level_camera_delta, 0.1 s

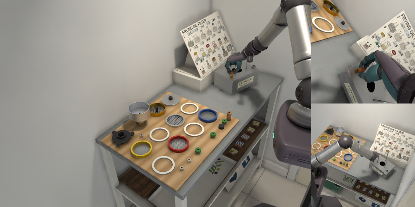R 377 763 1306, 1 99 17, -89 -7 45, 10, tips 14 35 125, 24 59 125, 6 60 125, -10 43 56, -22 41 51. Base. Camera 1769, -5 59 81, 100 8 0

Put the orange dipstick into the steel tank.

R499509500500500500490t502513496i498492497m501497499r500499500l500500500 B500500500
